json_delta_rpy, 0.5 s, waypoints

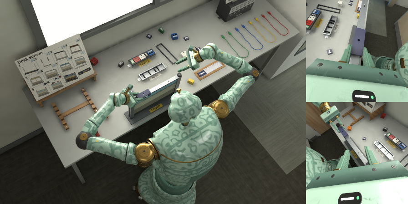R 438 -235 1139, 33 68 -65, 90 -44 0, 46. L 449 34 997, 2 -79 -62, -100 -2 -1, 32. Base. Camera -273 558 2642, 35 -31 -88, -55 -83 8

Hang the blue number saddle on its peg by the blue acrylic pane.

{"right": {"position": {"x": -0.2, "y": -0.2, "z": 0.2}}, "left": {"position": {"x": -0.4, "y": -0.7, "z": -13.7}, "rotation": {"roll": 0.0, "pitch": 0.1, "yaw": 0.0}, "grip": 0.21}}
